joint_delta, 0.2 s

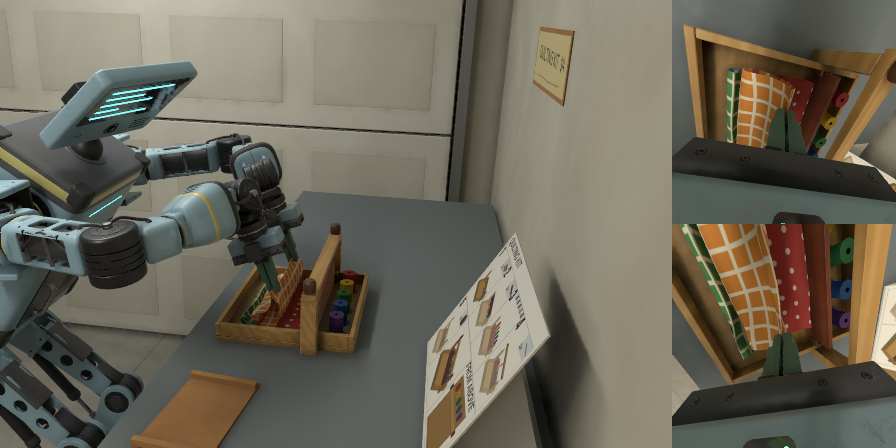R joints 129 30 -86 97 76 -88 -22, 600 -125 101, 35 -1 -94, 94 -2 35, 2. L joints 132 19 -91 89 -102 85 159, 609 53 102, 36 1 -93, 93 -2 36, 2. Torso joints 302. Base. Camera 846 -1339 662, -9 94 -32, 99 11 3

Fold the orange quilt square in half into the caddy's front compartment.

R487504487514446529516498 L488505486512452470517499 B500500500
